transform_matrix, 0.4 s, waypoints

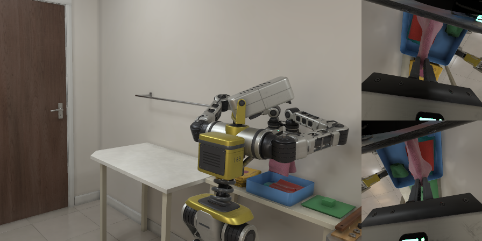R 468 -51 237, 13 0 -99, 99 0 13, 7. L 466 50 238, 14 0 -99, -99 0 -14, 10. Base. Camera -1113 -815 649, 69 70 -16, 72 -70 4
right matrix: 0.000 0.991 0.132 0.468 1.000 0.000 0.003 -0.051 0.003 0.132 -0.991 0.237; gripper: 0.007
left matrix: 0.002 -0.990 0.140 0.466 -1.000 -0.001 0.001 0.050 -0.001 -0.140 -0.990 0.238; gripper: 0.010
base: 0.000 0.000 0.000

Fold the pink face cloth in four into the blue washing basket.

right matrix: 0.004 0.992 0.130 0.468 1.000 -0.004 0.001 -0.052 0.002 0.130 -0.992 0.237
left matrix: 0.000 -0.990 0.139 0.466 -1.000 0.001 0.006 0.050 -0.006 -0.139 -0.990 0.238; gripper: 0.007
base: 0.005 0.000 0.019
